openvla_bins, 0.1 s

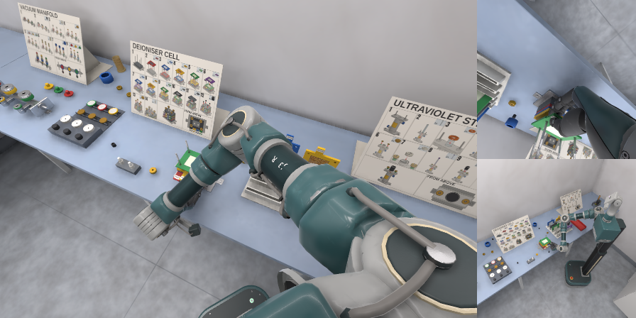R -134 78 737, 38 -73 57, -9 58 81, 0, tips 14 40 124, 24 53 125, 7 54 126, -10 43 56, -22 41 51. Base. Head -27 55. Camera 718, 0 -57 -82

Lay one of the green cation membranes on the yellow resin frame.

128 130 129 128 128 128 1 128 128 128 128 128 128 128 128 128 128 128 128 128 128 128 128 128 128 128 128
